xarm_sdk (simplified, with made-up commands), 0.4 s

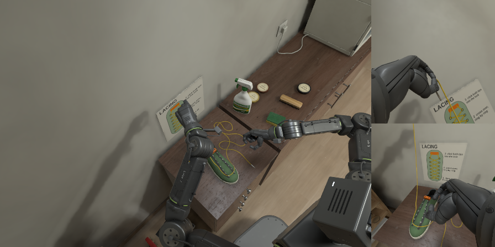R 461 -90 272, -3 67 -74, 100 8 3, 6, tips 14 26 90, 15 53 92, 5 36 62, -8 34 55, -18 33 50. L 657 69 516, 65 -38 -66, -71 1 -71, 0, tips 15 -33 91, 16 -43 92, 6 -37 54, -9 -35 48, -18 -34 44. Base. Camera 193 322 1295, 46 -22 -86, -59 -80 -10
right.set_servo_cartesian([461.3, -89.6, 272.0, 177.3, -41.8, 96.5])
right.set_gripper_position(68)
right.move_thumb(14.5, 25.9, 90.2)
right.move_index(14.7, 53.4, 91.5)
right.move_middle(5.5, 36.4, 62.4)
right.move_ring(-8.4, 33.7, 55.4)
right.move_little(-17.6, 33.0, 50.2)
left.set_servo_cartesian([656.8, 68.7, 516.1, -132.8, -15.3, -106.7])
left.set_gripper_position(0)
left.move_thumb(14.6, -33.4, 91.1)
left.move_index(15.8, -43.3, 92.4)
left.move_middle(5.5, -37.3, 54.1)
left.move_ring(-8.7, -35.3, 48.4)
left.move_little(-17.9, -34.1, 44.0)
base.move(0.0, 0.0, 0.0)

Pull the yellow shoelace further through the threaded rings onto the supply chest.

right.set_servo_cartesian([461.2, -89.6, 272.0, 177.3, -41.7, 96.5])
right.set_gripper_position(70)
right.move_thumb(14.5, 26.6, 90.5)
right.move_index(15.0, 53.2, 92.2)
right.move_little(-17.3, 33.1, 50.4)
left.set_servo_cartesian([653.8, 77.1, 515.4, -132.8, -15.3, -106.7])
left.move_thumb(15.5, -39.2, 88.2)
left.move_index(16.5, -39.0, 90.0)
left.move_ring(-9.0, -35.6, 48.9)
left.move_little(-17.4, -34.1, 44.0)
base.move(0.0, 0.1, 0.0)
